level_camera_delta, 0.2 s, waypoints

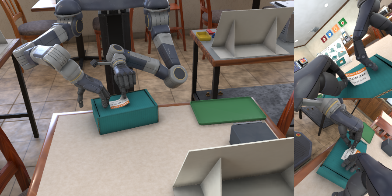R -229 577 980, -12 99 6, 95 9 30, 68, tips 15 5 125, 22 89 126, 4 88 125, -12 89 122, -28 91 109. L -110 574 1024, 16 79 -60, -27 62 74, 0, tips 14 -42 123, 17 -50 124, 6 -45 62, -10 -43 56, -22 -42 51. Base. Camera 1428, -2 50 87, 100 4 0

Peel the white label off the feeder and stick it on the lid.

R506493502500500502501t500500500i500500500m499503502r500501500l500499500 L499500500500500500501t507469482i508533478m500500500r500500500l500500500 B500500500
